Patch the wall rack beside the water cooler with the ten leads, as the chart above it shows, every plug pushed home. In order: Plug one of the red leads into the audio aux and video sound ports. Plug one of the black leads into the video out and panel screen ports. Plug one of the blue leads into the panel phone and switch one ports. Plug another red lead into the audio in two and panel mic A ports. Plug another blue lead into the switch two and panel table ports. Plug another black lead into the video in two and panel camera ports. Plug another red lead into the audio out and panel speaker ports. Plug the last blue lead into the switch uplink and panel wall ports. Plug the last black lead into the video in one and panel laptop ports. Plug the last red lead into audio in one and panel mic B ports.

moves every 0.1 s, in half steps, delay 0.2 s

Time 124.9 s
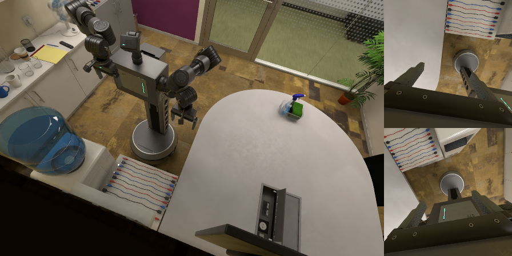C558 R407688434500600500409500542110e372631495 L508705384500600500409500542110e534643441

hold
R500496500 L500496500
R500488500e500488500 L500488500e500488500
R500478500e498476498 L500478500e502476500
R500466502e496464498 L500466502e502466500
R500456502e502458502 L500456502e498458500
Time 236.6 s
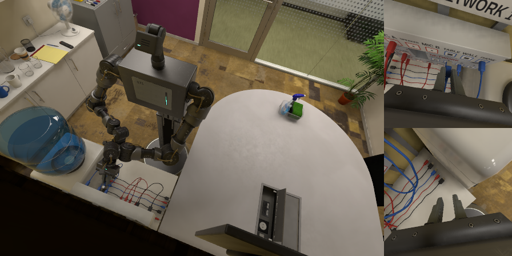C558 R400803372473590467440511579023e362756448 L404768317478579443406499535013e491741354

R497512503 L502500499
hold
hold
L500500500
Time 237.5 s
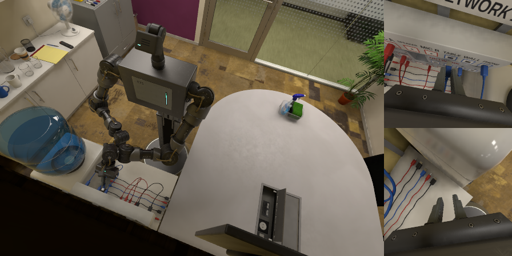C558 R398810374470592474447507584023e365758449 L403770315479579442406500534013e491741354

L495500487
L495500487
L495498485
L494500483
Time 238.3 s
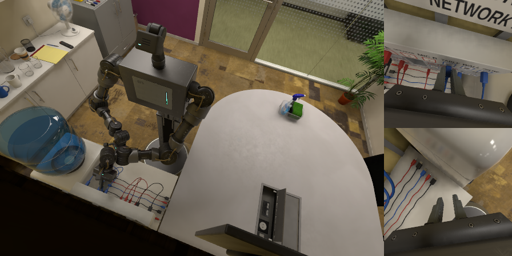C558 R398810375470592474447507584023e365758449 L402769311480580443406500534013e488739354

hold
hold
L495502485
L497502492
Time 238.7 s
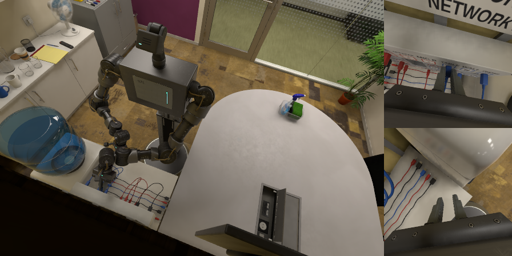C558 R399810375470592473447507584023e365758449 L401769310480580443406501534013e487739354

L499502498
L501502502
hold
hold
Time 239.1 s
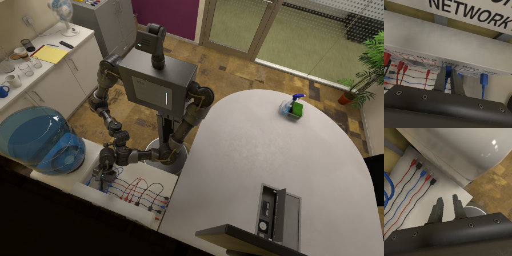C558 R398810374470592474447507584023e365758449 L402769310479579442406500534013e488739354

L501500502500500500510
hold
hold
hold
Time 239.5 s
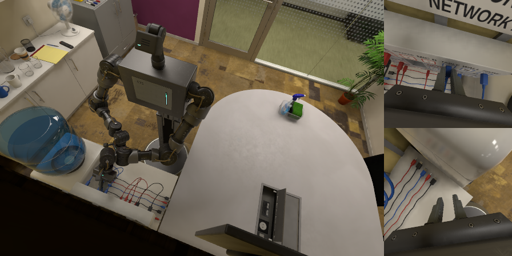C558 R398810374470592474447507584023e365758449 L402769310479579442406500534016e489739354

L501496502
L505486513
L509472526
L518466545499502503500
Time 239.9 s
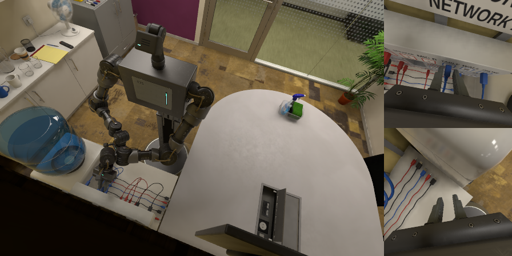C558 R398810374470592474447507584023e365758449 L402769311479579442406500534023e489739354

L523466560500502506500
L533472575499502509500
L545476584500502511500
L561494582503500509500
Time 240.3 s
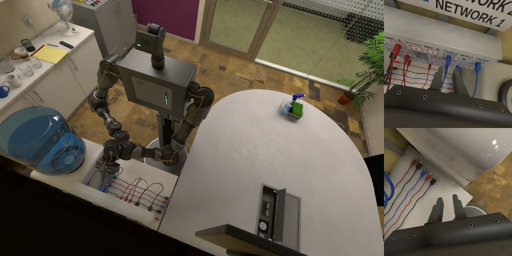C558 R398810374470592474447507584023e365758449 L405762321476578442406497535023e492741353

L575512573508498510500
L584528563510496511500
L590534555512494510500
L592540550514494510500
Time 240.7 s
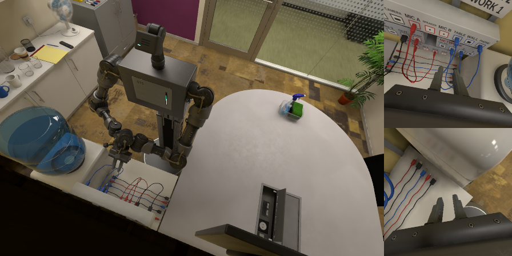C558 R398810374470592474447507584023e365758449 L419762338470577444407489535023e504744350

L593544546512492509500
L594552537510486505500
R500500500500500500477 L593556524510482503477e577488479
L593566511508476499500e572486481
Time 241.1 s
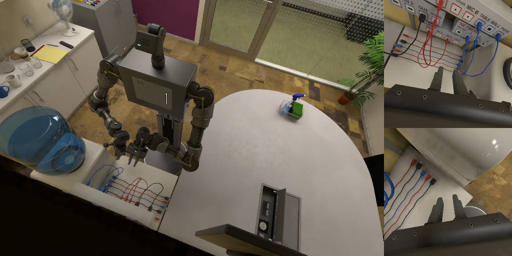C558 R398810374470592474447507584023e365758449 L438770348467579449406480529023e522748348

L593570499508472497500
L590572489506468494500
R502502499 L588576484506466492500
R507514491500502506500 L582578481503466490500
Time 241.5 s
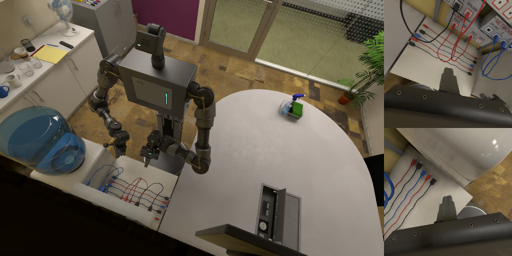C558 R398810374470592474447507584000e365758449 L457783349476582448403479511000e538745344

R515530482499504515500 L579580478503468490500
R522546471499502522500 L565586473498476488500
R526556465496500525500 L554592466494484483500
R526556465492492524500 L542596464489494481500
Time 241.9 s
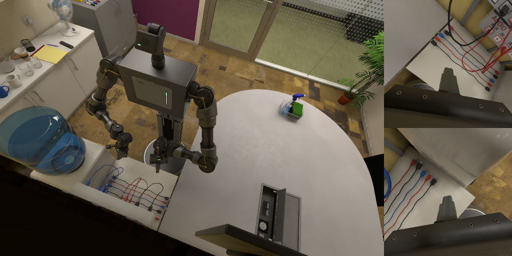C558 R400815372463589474448504585000e364756441 L474800345495584446402485487000e548745346

R522550471489482523500 L535594466488498483500
R518542479489480517500 L525582470486502486500
R515532482489482512500 L520570474488504489500
R510524488492484507500 L518554479489504493500
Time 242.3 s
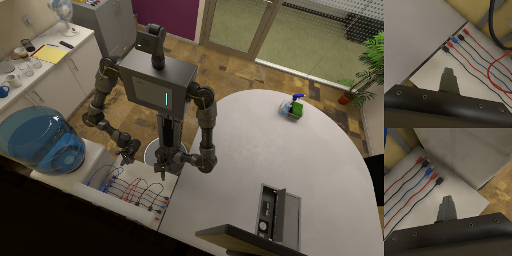C558 R405826365451579465441499581000e367752418 L482820338507579439402496483000e546746346

R507516491496488506500 L514540485492502496500
R505508496499494503500 L506520494497502499500
hold
L501500502
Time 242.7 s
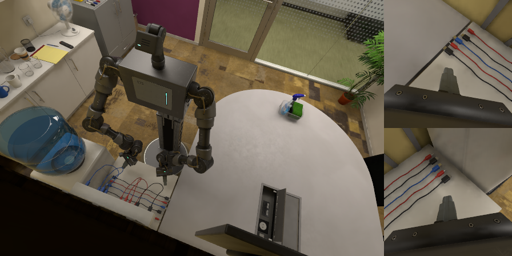C558 R407830362450574455433500574000e371749407 L485830334510574433401500485000e540746345

hold
hold
R493508479497500503500 L494508479497500499500
R485516457496500506500 L486516454493500498500
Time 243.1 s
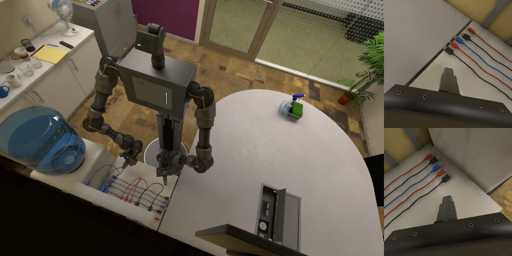C558 R407830362450574455433500574000e371749406 L486831334509574434401500486000e540746346

R476522434496500506500 L476522434493500498500
R473524425495500504500 L471522423494500500500
R471518425 L471516425
R478510438 L475510435
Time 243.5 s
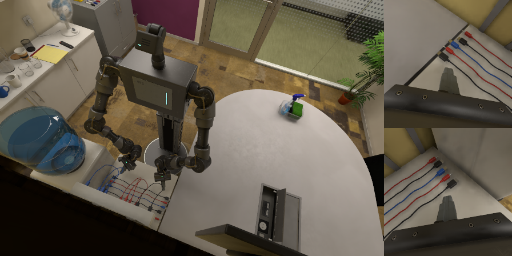C558 R404834352448571453433499574000e375748403 L482834324510571431401500486000e536747346

R485516459 L485516459
R495524480 L493524481
R503524508 L500524506
R509516526 L509516524
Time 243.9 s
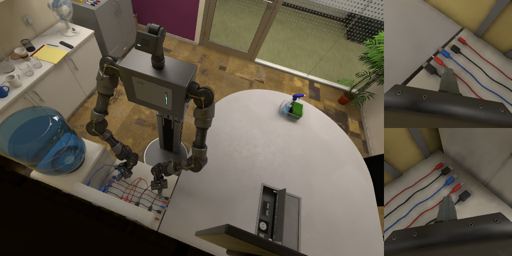C558 R399838341447571453433500574000e379748400 L478838312510571430401500486000e532748348

R515508543 L516508545
R521502558 L521502558
R527500575 L526500573
R530500583 L531500582
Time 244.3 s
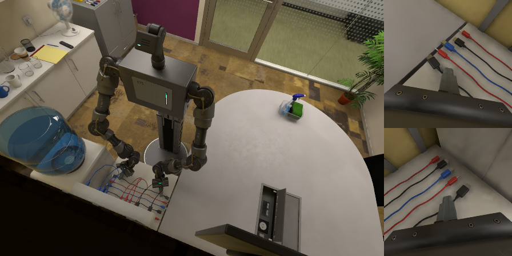C558 R402841347448571453433500574000e381749401 L480841318510571430401500486000e531750350

R528500585 L532500584
R528496577500500500533 L528496577499500498533
R516476545500502500500 L516476545499498498500
R503458514500508500500 L505458513500492500500
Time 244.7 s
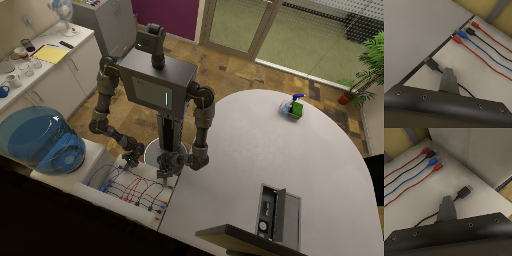C558 R408841364448571452433500574000e379751405 L486841335510571430401500486000e534750350

R493466498502518499500 L505466496503482501500
R491486499504528499500 L507486495504472501500
R491496503503536497500 L512496498504464501500
R492498507501538497500 L513498500504462501500
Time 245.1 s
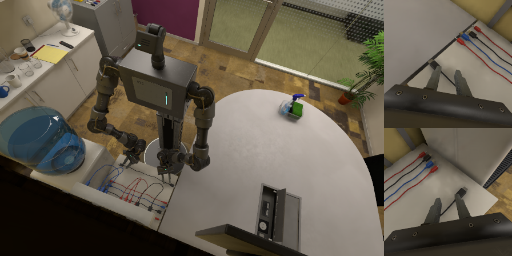C558 R408834367444572458440500580033e377751406 L488835338515572432403500478033e535749349

R489498506501538497500 L513498500503460501500
R491498505501538496500 L510498499503462501500
R491498503501538496500 L508498497503462503500
R491498505501538496500 L509498497503462503500
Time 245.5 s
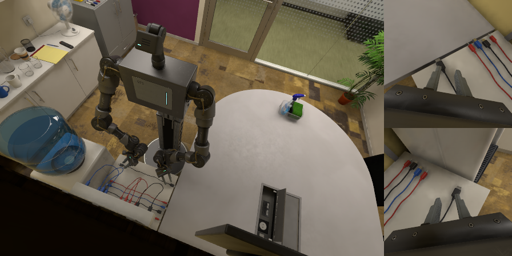C558 R406834369437574475464500593033e380756413 L491834338533574441413500451033e537754357

R491498505501538496500 L511498500503462503500
R491498505501540496500 L511498500503462503500
R491498505501538496500 L510498499503462503500
R489498506501536496500 L510498499503462503500
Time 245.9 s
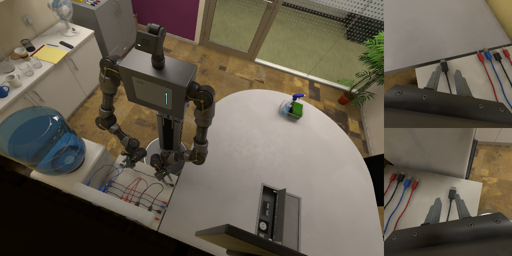C558 R404834370435576494491500600033e385759417 L493834338546576454429500429033e536758363

R491500505499534496500 L508498499501466504500
R493498505499530498500 L508500499501470502500
R495498504499524498500 L506498500501476502500
R496498501499518498500 L504498501501482502500
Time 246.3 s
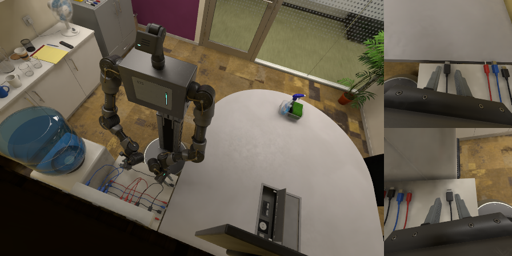C558 R403833371439578511517500599033e389761419 L495833338554578469450500413033e533760367

R498500501
hold
hold
hold
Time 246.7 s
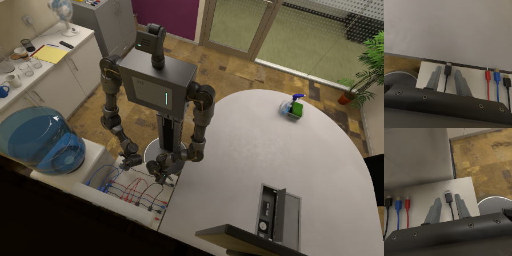C558 R402833371441579517527500596033e391762419 L495833337556579475460500409033e532761368

R492512503 L506512494500498500500
R485524505500498500500 L511524490500496500500
R487528507 L508530493500496500500
R495524504 L503526497
R498524501 L500522500
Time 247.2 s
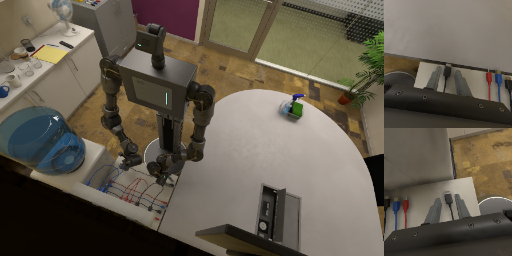C558 R400836372441579517527500596033e392762420 L497836336557579476461500408033e531761370

R498520501 L502520499
R500512500
hold
hold
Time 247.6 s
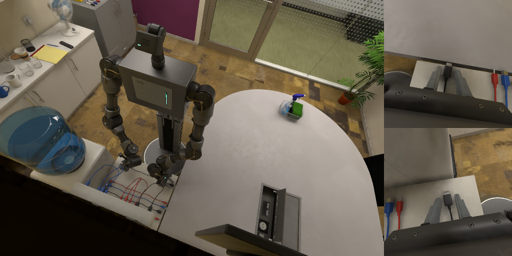C558 R399841372440579517527500596033e394762420 L497841336557579477462500408033e528762372

L500500500
R500500500500500500467 L500500500500500500467
hold
hold
hold
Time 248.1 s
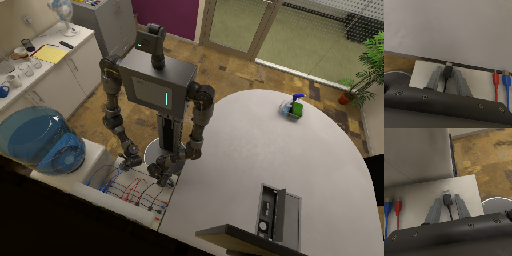C558 R400841372441579516526500596033e394763420 L497841336557579476462500408033e528762372

hold
hold
R503490501499496498500 L499492503501502502500
R504474501501488496500 L497476503502508506500
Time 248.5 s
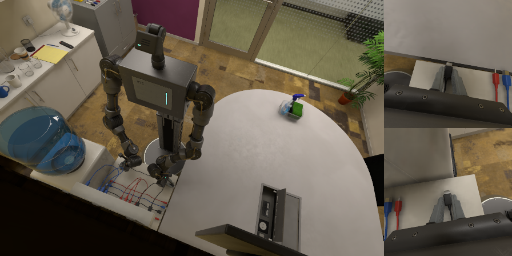C558 R400841372441579516526500596019e394763420 L497841336557579476462500408019e528762372

R506462500500482494500 L495462504501516510500
R508452499499478492500 L494452506505520513500
R512448498499472490500e453494523 L493448509505524513500
R515450495499468490500e457494522 L490450508504528511500e558488484
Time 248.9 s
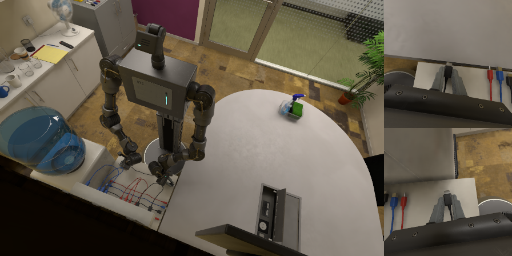C558 R401835372442581510517500599019e389762422 L496836337551582473454499411019e534762370

R515452495497466491500 L489452506503532509500
R517452494497466491500 L487452507503534509500
R517452494496464489500 L487452507504534511500
R519452493496464489500 L487452505504534511500
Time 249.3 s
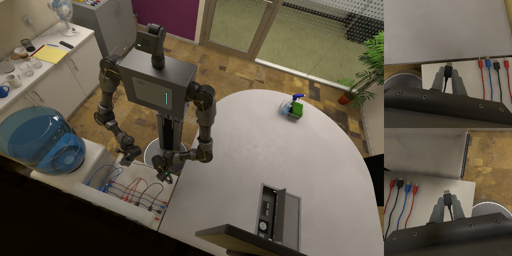C558 R404825371448585496494501600019e380761426 L494825338537586466437497423019e546759367

R518452496496464489500 L487452505503532509500
R517454494496466489500 L487454507505532509500
R517454494499464490500 L487454505505534509500
R519454493500464489500 L487454505507534508500
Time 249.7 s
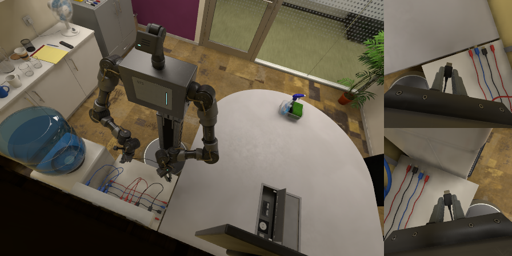C558 R408815370458589481468506595019e372758429 L491815339522590461420493440019e554756364

R521450493499464490500 L487450505505534507500
R520446491497464492500 L489446504502534506500
R521440488494464496500 L485440501499534504500
R524436485492464496500 L485436499499536504500
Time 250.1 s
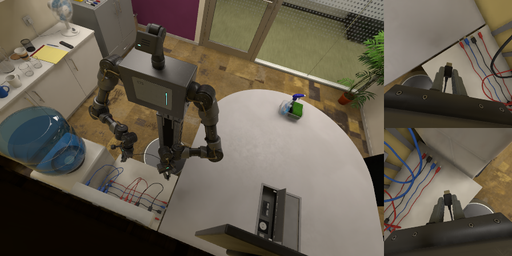C558 R412804368471591471445510583019e370759435 L488804341507592462408491461019e561756367

R526430482489464498500 L485432499496536501500
R527426480487464500500 L484426497492536501500
R528422477484466502500 L481422494488536502500
R527420474482468502500 L479420488488534502500
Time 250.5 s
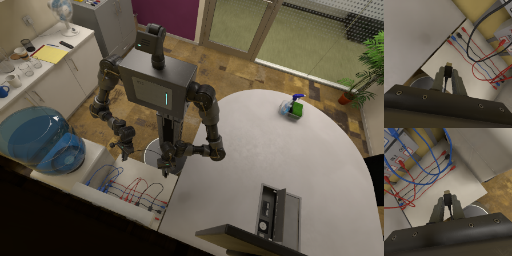C558 R417790365483589459426516565019e370759438 L485791341494591460402488486019e564755369

R525422463485470505500 L474422475483532500500
R522426448487472511500 L466424457478528497500
R517434434488476515500 L458432436475524496500
R510442422490480519500 L454442419473520495500e463476445
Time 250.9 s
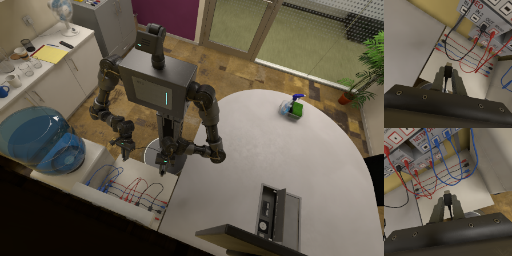C558 R422774359491584446412519544019e370759433 L480774337483587453402488512019e563753364

R506454421492486520500 L454460412473518495500e469474449
R504462428493490517500 L456482414477514495500
R501470442495494510500 L462506422483510495500
R498478458496496506500 L473528435492506496500
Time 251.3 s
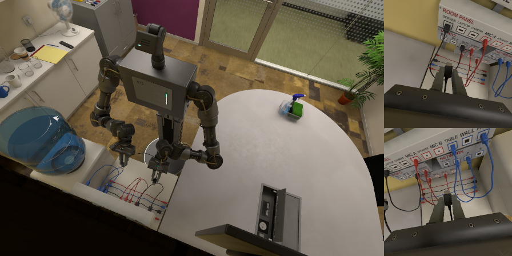C558 R425763343488578439405510531019e376757419 L471763320479577440404495528019e555749353

R494488472497500503500 L480542450499504498500
R493492479 L483550459502502499500
R494496483499502498500 L485552463502502499500
R494498483501504497500 L487552462504502499500
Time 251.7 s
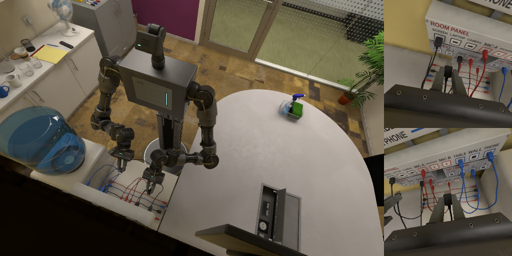C558 R424759335486577437405506529019e379755412 L465769307478575438405499532019e550751354

R494498483 L489554464506500498500
R495498485 L490554465506500498500
R495498487500502500500 L491548469
R495496487499504498500 L491542476504500499500
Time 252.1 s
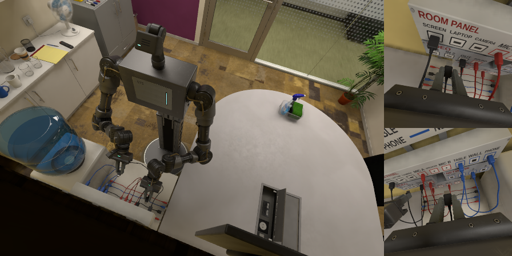C558 R423758331486577438405507531019e381755411 L462780299478578441406499533019e542758364

R497498491 L494530483
hold
hold
hold
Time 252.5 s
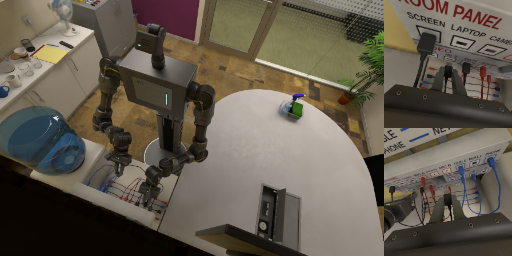C558 R422758329485577438406508533019e382755409 L460788294479579442406500534019e535760368

L502500499
hold
hold
L499502496
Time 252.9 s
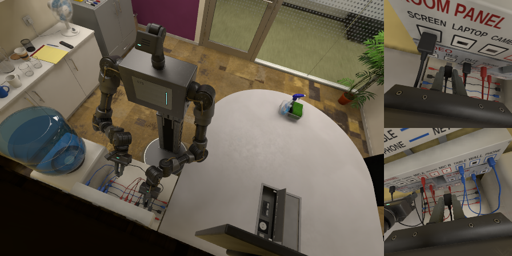C558 R422758329485577438406508532019e382755409 L461788294479579442406500534019e535761368

L497502492
L497500491
L497500491499502498500
L495500487
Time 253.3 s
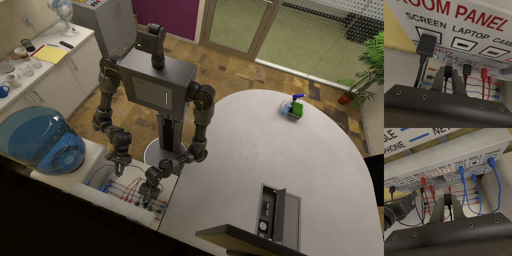C558 R422758329485577438406508533019e382755409 L460788293479579442406499534019e534761368

L494498483500500500500
L493498481
L492500477
L491500474
